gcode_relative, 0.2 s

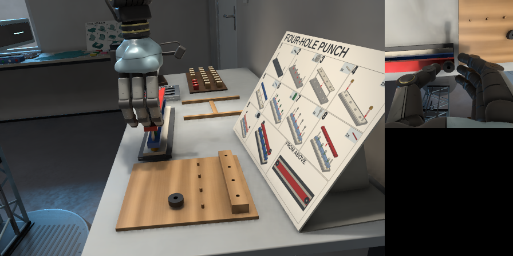R 620 -154 120, 0 0 -100, -5 -100 0, 37, tips 0 -31 176, 30 28 178, 0 29 178, -30 28 178. Base. Camera 768 -801 360, -7 91 -40, 100 4 -8

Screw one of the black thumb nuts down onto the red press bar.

G91 G1 X0.1 Y0.0 Z0.1 A-0.1 B0.0 C20.9 S36.8
